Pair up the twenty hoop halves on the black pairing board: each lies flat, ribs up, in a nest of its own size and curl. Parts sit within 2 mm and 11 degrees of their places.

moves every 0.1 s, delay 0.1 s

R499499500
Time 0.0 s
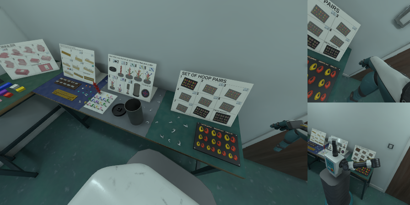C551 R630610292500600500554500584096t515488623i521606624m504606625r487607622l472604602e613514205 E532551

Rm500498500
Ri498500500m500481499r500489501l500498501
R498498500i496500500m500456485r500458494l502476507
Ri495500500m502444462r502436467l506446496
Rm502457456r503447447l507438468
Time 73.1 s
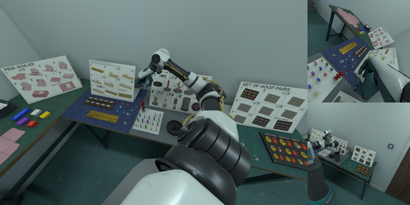C547 R485608387500600500400500502004t517533606i518561608m506543574r490540566l479539560e564580335 E452547

B511519550
B509516542
B508513533
B506509523
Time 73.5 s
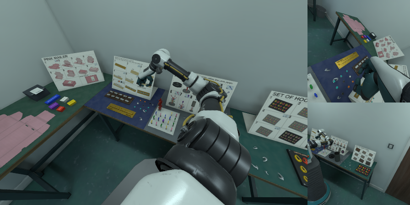C547 R485608387500600500400500502004t517533606i518561608m506543574r490540566l479539560e564579335 E452547

B503505513
hold
hold
hold
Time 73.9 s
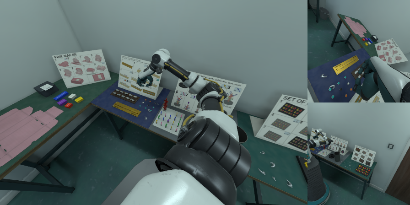C547 R485608387500600500400500502004t517533606i518561608m506543574r490540566l479539560e564579335 E452547

hold
hold
hold
hold
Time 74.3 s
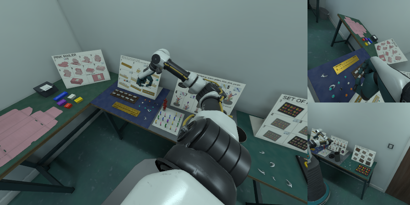C547 R485608387500600500400500502004t517533606i518561608m506543574r490540566l479539560e563580335 E452547

hold
R499500500500503500500
R498503501500506500500
R496506502500510500500
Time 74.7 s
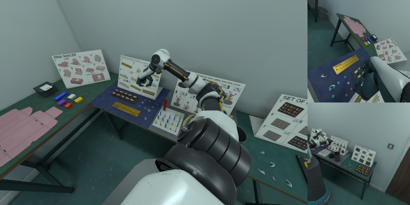C547 R484609388500600500400500504004t517533606i518561608m506543574r490540566l479539560e563580335 E452547

R496509503500513500500
R495511504500517500500
R494513505501519500500
R493514505501520500500
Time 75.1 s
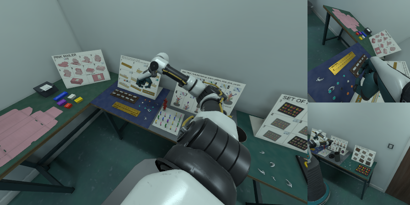C547 R483612389500600500402500521004t517533606i518561608m506543574r490540566l479539560e564582333 E452547

R493514506500520500500
R493515506500520500500
R493515505501520500500
R494515503501520500500
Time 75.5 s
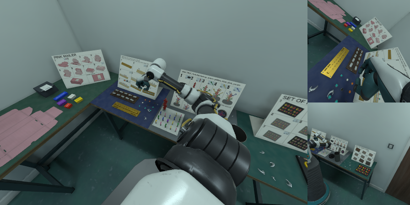C547 R480619392500600500414500550004t517533606i518561608m506543574r490540566l479539560e560592331 E452547

R495515502500520499500
R496516500500520499500
R496517497500521500500
R497517494501520500500
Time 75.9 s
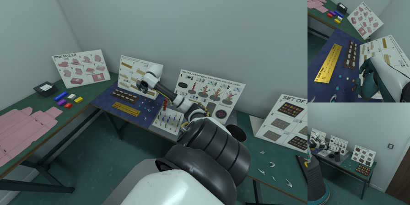C547 R479626393500600499431500572004t517533606i518561608m506543574r490540566l479539560e552604326 E452547

R498516492501520500500
R500515489501520499500
R501514488500520499500
R501513487500520499500
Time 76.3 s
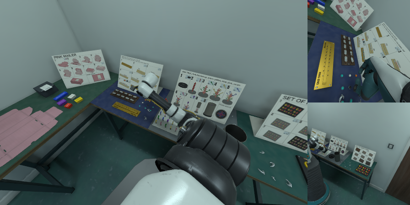C547 R478632391500600500451500587004t517533606i518561608m506543574r490540566l479539560e545614318 E452547

R501512486500520500500
R502512485500520500500
R502512484500521500500
R503511484500520499500
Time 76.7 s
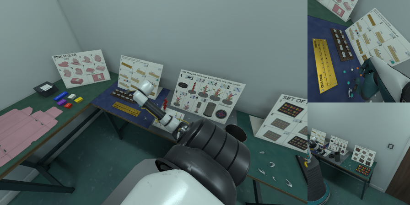C547 R479639385499600500481500598004t517533606i518561608m506543574r490540566l479539560e537622310 E452547

R503510484500520499500
R503510484500520499500
R503510483500520499500
R503510483500520500500
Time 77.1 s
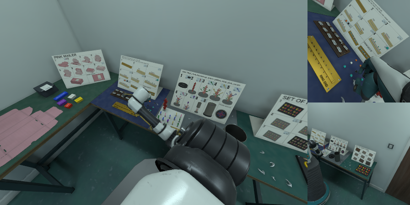C547 R481643380500600500506500600004t517533606i518561608m506543574r490540566l479539560e529628301 E452547

R503511483500520500500
R503511484500520500500
R503512484500520499500
R503512484500520499500
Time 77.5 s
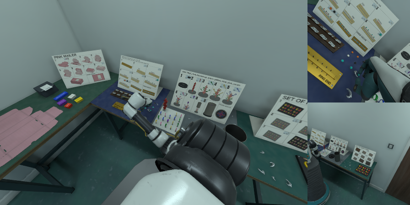C547 R482648373499600500534500594004t517533606i518561608m506543574r490540566l479539560e522631293 E452547

R503512485500520500500
R503513486500519500500
R502513488500518500500
R501511491500515500500
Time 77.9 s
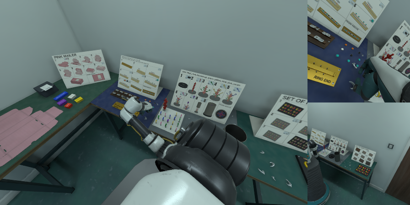C547 R484654367500600500561500579004t517533606i518561608m506543574r490540566l479539560e517632288 E452547

R501509495500511500500
R500506497500507499500
R500502498500504499500
R500499498500502500500
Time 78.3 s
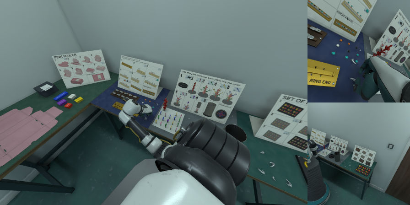C547 R484658365500600501572499570004t517533606i518561608m506543574r490540566l479539560e514632286 E452547

R500499499
hold
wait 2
R499504499500498500500
R500511498499497500500
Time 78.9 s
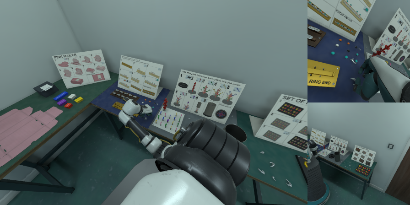C547 R484658365500600501573500569004t517533606i518561608m506543574r490540566l479539560e514632287 E452547

R500514498499496500500
R500512498500497500500
R500510499
R500508499500499500500
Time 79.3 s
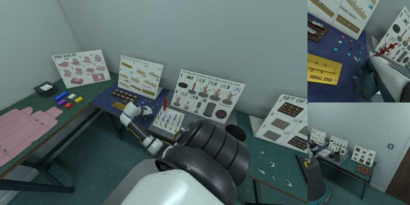C547 R484663365500600500570500572004t517533606i518561608m506543574r490540566l479539560e515632285 E452547

R500504499
R500502499
hold
R499500499
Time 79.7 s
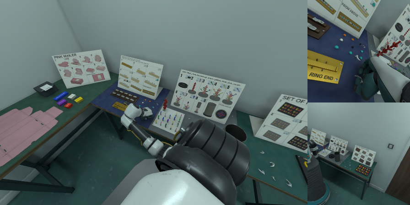C547 R484666365500600499569500573004t517533606i518561608m506543574r490540566l479539560e516633284 E452547

hold
hold
hold
Rt500504500i500496500
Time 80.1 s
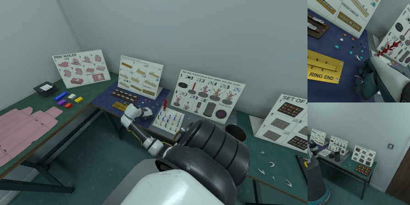C547 R484666365500600500569500573004t518533606i518561607m506543574r490540566l479539560e516633284 E452547

hold
Rt500504500i500496500
Ri501495500
hold
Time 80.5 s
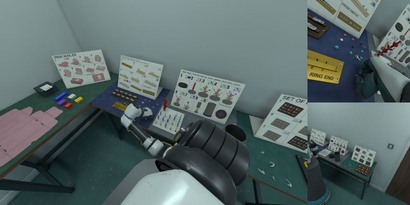C547 R484666365500600500569500573000t518537606i518558608m506543574r490540566l479539560e516633284 E452547

Rt500501500i501495500
Rt500502500i500495500
Rt500500499i500499499m500500499
Rt500501498i500498498m500500497r500500497l500500498
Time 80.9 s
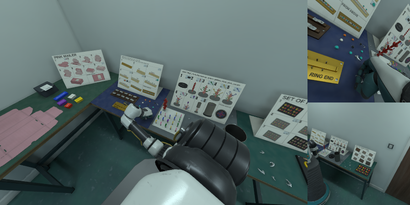C547 R484666365500600500569500573000t518537607i519555608m506543574r490540566l479539560e516633284 E452547

hold
Rt500503499i500496499m500500497r500500497l501500497
Ri500497500m500500497r500500497l501500497
Rm500500497
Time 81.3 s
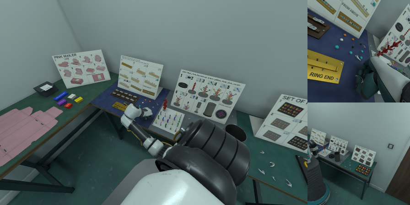C547 R484666365500600500569500573000t517537606i519555607m506543571r490540563l479539558e516633284 E452547

Rr500501498l500501498
R500499499m500501498
R500497499i501497498
R500495499t501503498i501496498m500501498r499501499l500501499
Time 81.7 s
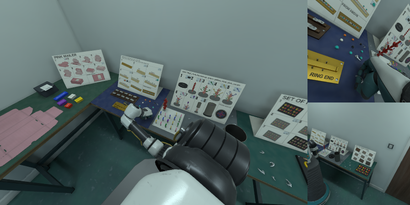C547 R484666365500600500569500573000t517537606i519554608m507543568r490540561l479540555e516633284 E452547

R500492499
R500490499t500502499i500497499
R499488499m500500501
R499490500
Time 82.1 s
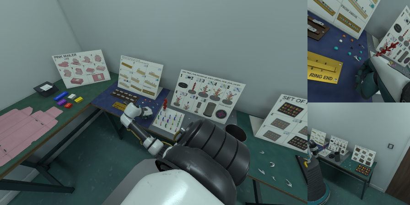C547 R484664365500600499569501573000t518537606i519554608m507544567r490541560l479541554e516632285 E452547

Rl500499501
hold
R500498499
hold
R500497499
R500491500
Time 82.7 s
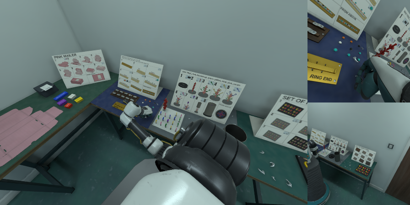C547 R484662365500600499569500573000t518537606i519554609m507544568r490541560l478540555e515632285 E452547

R501483503
R504474510500501500500
R508470518500502500500
R513472532
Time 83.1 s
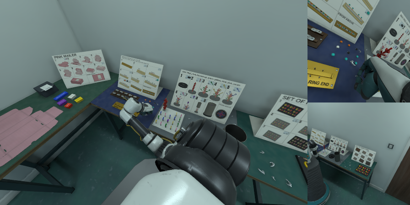C547 R485655368500600499569500572000t518537606i519554609m507544568r490541560l478540555e515632288 E452547

R517477543500502500500
R520484548
R522488549500502500500
R525488549
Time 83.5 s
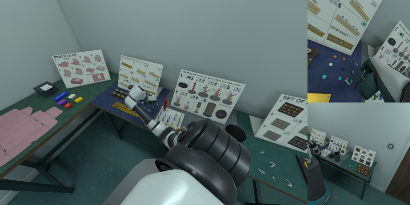C547 R491647382500600499571501570000t518537606i519554609m507544568r490541560l478540555e520626304 E452547

R528485546501502500500i501497497
R533479539t500503499i501496497
R538474531l501501499
R541467521501501500500m500500499r500501499
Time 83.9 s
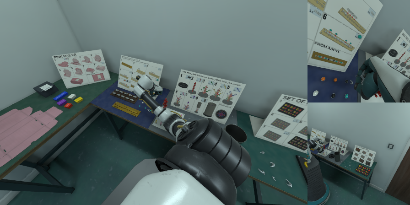C547 R503642401500600499573501569000t518537606i519554608m507544568r490541560l478540555e527617318 E452547

R542463511
R542461503t500502499
R540462499500501500500m500500501r500500501
R534466497l500499501
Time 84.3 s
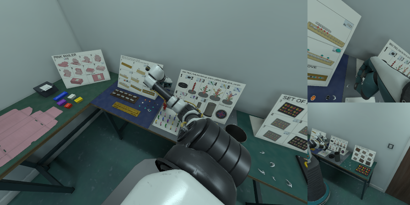C547 R522627407500600500573500568000t518537606i519554608m507544567r490542559l479541554e545606326 E452547

R526473498
R517481498
R510487499
R504493499
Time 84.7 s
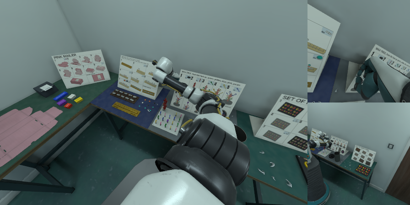C547 R531618407500600500574500567000t518537606i519554608m507544568r490542560l478540555e564589330 E452547

R501496499
hold
hold
hold
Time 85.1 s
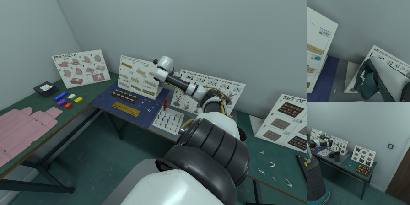C547 R532617407500600500574501567000t518537606i519554608m507544568r490542560l478540555e567585330 E452547

B498501496
B493503486
B486507472
B480510457
